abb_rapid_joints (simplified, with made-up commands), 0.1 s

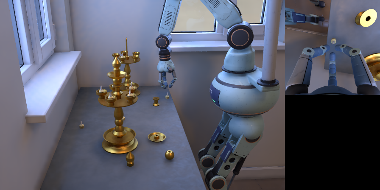R joints 20 32 130 1 19 0, 312 -128 77, -10 1 -100, 93 -36 -9, 16, tips 0 -16 146, 14 8 147, -14 8 147. Torso joints 308. Base. Camera 525 1345 648, -5 -92 -39, -100 5 -1
MoveAbsJ [20.1,31.7,129.6,0.6,19.1,0.3], v10, fine, tool0;
g_MoveTo 16.2;
Set_thumb [0.0,-16.5,146.3];
Set_index [13.8,8.1,146.7];
Set_middle [-13.7,7.8,146.7];
Set_torso [307.8];
Set_base [0.0,0.0,0.0];

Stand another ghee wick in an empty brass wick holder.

MoveAbsJ [20.1,32.6,129.6,0.5,18.1,0.4], v60, fine, tool0;
g_MoveTo 16.0;
Set_index [13.2,7.8,146.6];
Set_middle [-14.1,7.7,146.8];
